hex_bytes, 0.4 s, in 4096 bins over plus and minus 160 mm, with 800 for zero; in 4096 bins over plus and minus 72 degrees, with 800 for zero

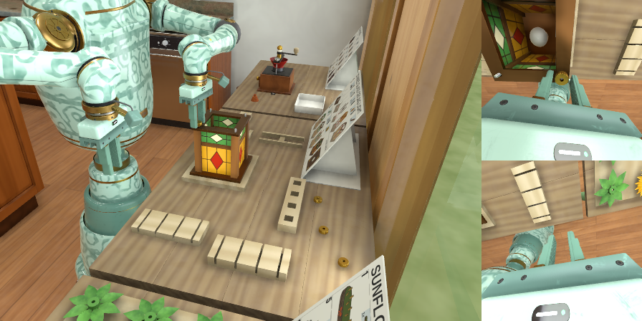R -269 425 681, 0 100 1, -26 1 -97, 24. L -118 469 1015, 1 100 -1, -45 0 -89, 33. Base. Camera 1468, 1 51 86, 100 -3 0

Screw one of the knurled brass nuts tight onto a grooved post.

800800800800800800C8C7FC7FB8007F680C2A6B35800800800
